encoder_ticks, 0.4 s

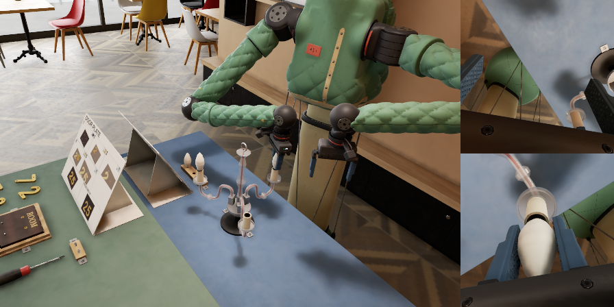R joints 41 28 -71 130 49 -110 127, 466 12 233, 2 -1 -100, -65 -76 0, 33. L joints 93 61 -107 131 -99 78 101, 566 252 353, 0 0 -100, 49 -87 0, 110. Torso joints 899. Base. Camera 1525 493 1028, -69 -46 -55, -58 81 5
2511,2366,1240,3522,2610,797,3495,33,3105,2742,830,3544,918,2938,3194,110,899,0,0,2048

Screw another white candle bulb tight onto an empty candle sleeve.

2437,2341,1311,3522,2556,744,3811,44,3105,2742,830,3543,919,2939,3193,110,899,0,0,2048
